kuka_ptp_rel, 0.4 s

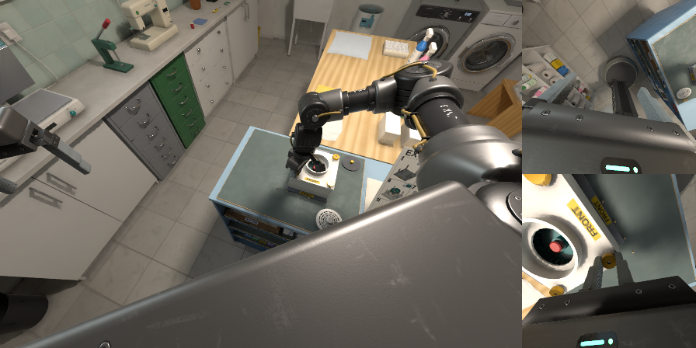R joints 79 43 -105 110 -71 -15 128, 441 -291 115, 0 0 -100, -47 88 0, 23. L joints -47 137 72 127 -81 32 172, 411 280 453, 0 0 -100, 0 -100 0, 110. Torso joints 938. Base. Head -20 58. Camera 115 -23 739, 50 -18 -85, -34 -94 0

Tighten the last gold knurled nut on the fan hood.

R: PTP_REL {A1 -0.01, A2 0.00, A3 0.02, A4 -0.01, A5 -0.02, A6 0.01, A7 0.09}
R: GRIP(33.8)
